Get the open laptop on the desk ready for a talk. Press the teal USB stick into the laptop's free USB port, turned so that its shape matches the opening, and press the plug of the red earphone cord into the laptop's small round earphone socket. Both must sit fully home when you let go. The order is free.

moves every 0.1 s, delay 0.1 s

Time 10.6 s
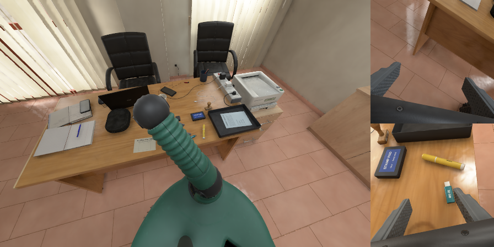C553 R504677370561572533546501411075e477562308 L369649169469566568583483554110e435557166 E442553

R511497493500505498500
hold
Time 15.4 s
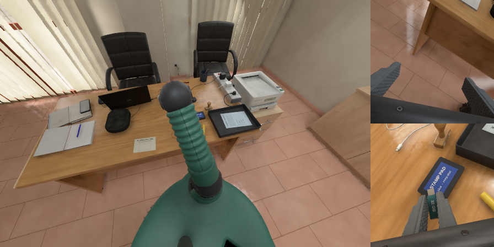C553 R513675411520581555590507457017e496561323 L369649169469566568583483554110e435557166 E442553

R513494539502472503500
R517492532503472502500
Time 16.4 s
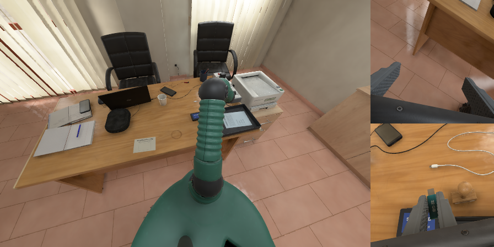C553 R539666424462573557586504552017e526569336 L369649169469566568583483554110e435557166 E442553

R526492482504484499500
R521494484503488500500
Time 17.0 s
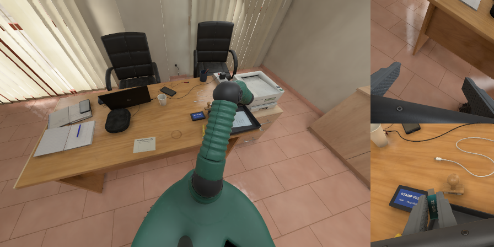C553 R549663417451570552573500568017e535572337 L369648169469566568583483554110e434557166 E442553

hold
R500499500
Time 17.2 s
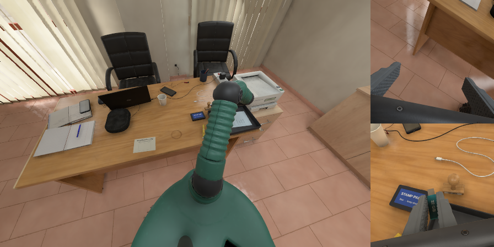C553 R549663417452571552573500568017e536572337 L369649169469566568583483554110e435557166 E442553

hold
hold
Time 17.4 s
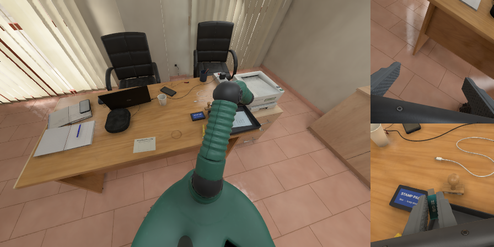C553 R549663417452571552573500568017e535572337 L369649169469566568583483554110e435557166 E442553

R499498499
hold
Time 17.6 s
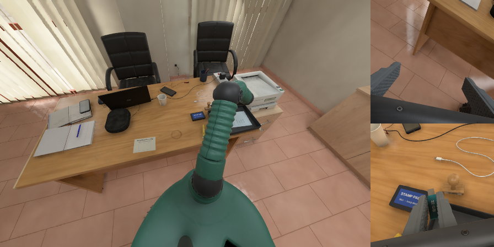C553 R549663417452571552573500568017e535572337 L369649169469566568583483554110e435557166 E442553

hold
hold
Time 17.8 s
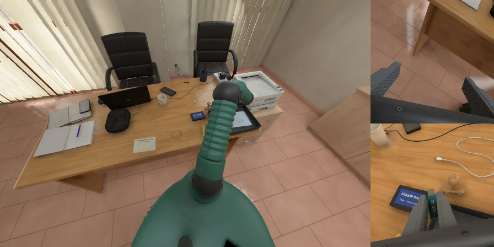C553 R549663417452571552573500568017e535571337 L369649169469566568583483554110e435557166 E442553

B500498503
B499491510
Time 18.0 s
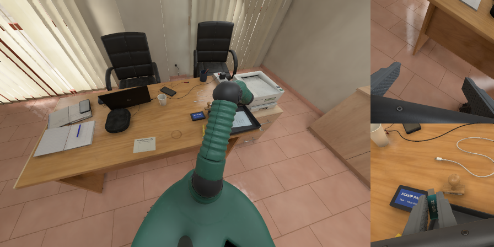C553 R549663417452571552573500568017e535572337 L369649169469566568583483554110e435557166 E442553

B497482521
B496473532
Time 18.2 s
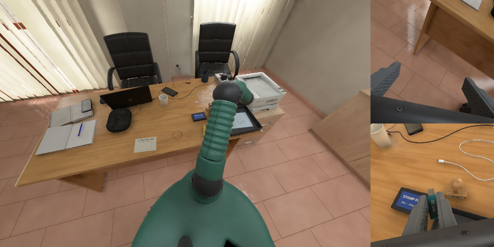C553 R550662418452570552573499568017e537572339 L369650170469566569582483554110e436557168 E442553

B496464542
B495457551
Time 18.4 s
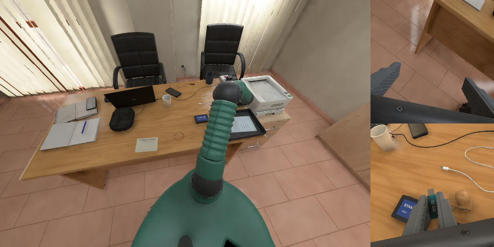C553 R550662419452570552573500568017e537572340 L369649170469566569583483554110e436557169 E442553

B495451559
B495445566
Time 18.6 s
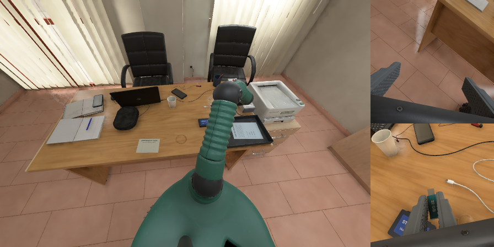C553 R550663418452571552573500568017e536572339 L369649170469566568583483554110e436556168 E442553

B494441571
B494438574
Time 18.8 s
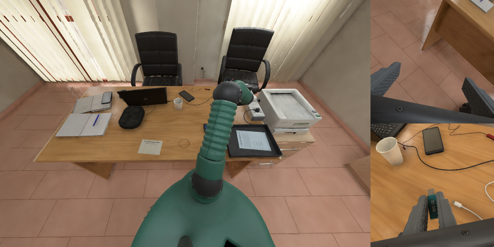C553 R550663418452571552573500568017e536572338 L369649170469566568583483554110e435557167 E442553

B494436576
B494436576
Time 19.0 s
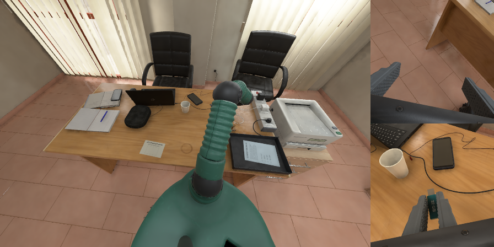C553 R549663418452571552573500568017e535572338 L369649169469566569583483554110e435557167 E442553

R500500501 B494438575
B495441571
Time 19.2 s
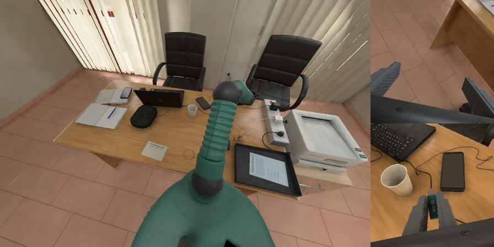C553 R549663417452571552573500568017e535572337 L368648169468566568583483554110e434557166 E442553

B495445566
B495450560
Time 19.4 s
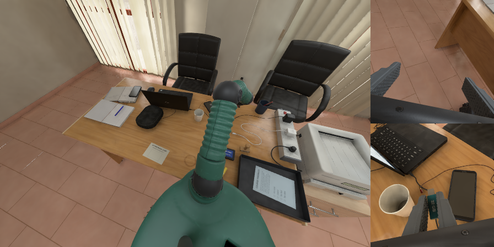C553 R549663417451571552573500568017e535572337 L368648169468566568583484554110e434557166 E442553

B495456552
B496464543
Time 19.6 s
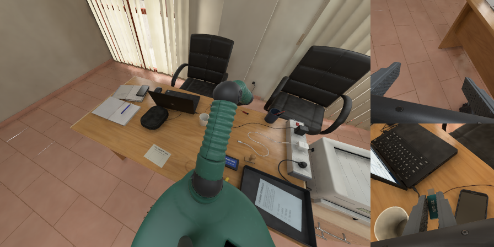C553 R549664417452571551573500568017e534571336 L368648168468566568583484554110e434557165 E442553

B497473533
B497482522
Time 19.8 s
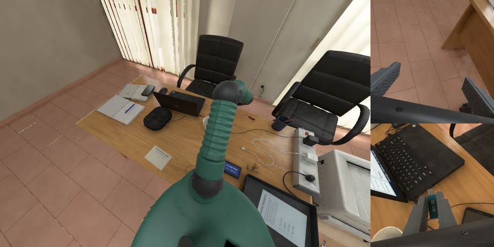C553 R548664416451571551573500568017e534571335 L368648168468566568583484554110e433557164 E442553

B498491511
hold
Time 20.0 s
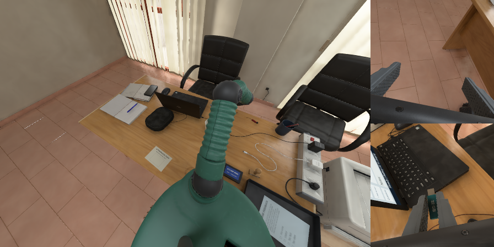C553 R548663416452571551573500568017e534571335 L368648168468566568583484554110e433557164 E442553

hold
hold
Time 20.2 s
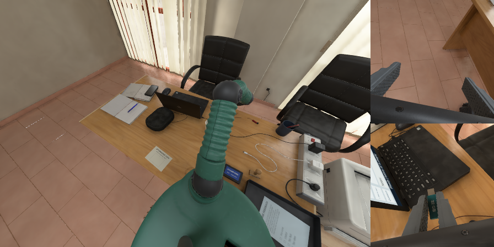C553 R549663417452571552573500568017e535571336 L368649168469566568582483554110e434557165 E442553

hold
hold
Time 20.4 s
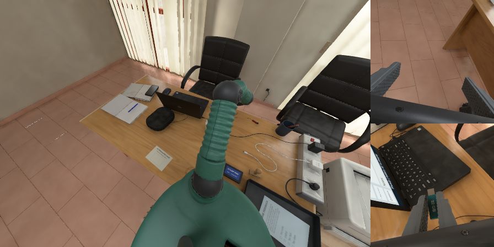C553 R549663417452571552573500568017e535571337 L369649169469566568582483554110e435557166 E442553

hold
hold
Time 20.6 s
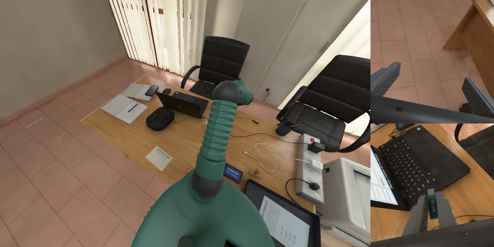C553 R549663417451571552573500568017e535572337 L369648169469566568583483554110e434557166 E442553

hold
R504508503500494500500
